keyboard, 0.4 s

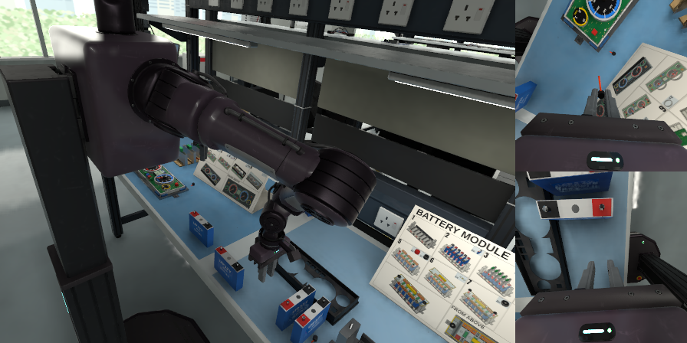R 84 656 592, 0 100 -1, -74 0 -67, 23. L -184 582 1156, -1 100 -1, 24 1 97, 12. Base. Camera 764, 4 48 88, 100 -9 0

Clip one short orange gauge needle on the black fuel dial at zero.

R> d26 r17 s21 i1 j1 L> s1 x12
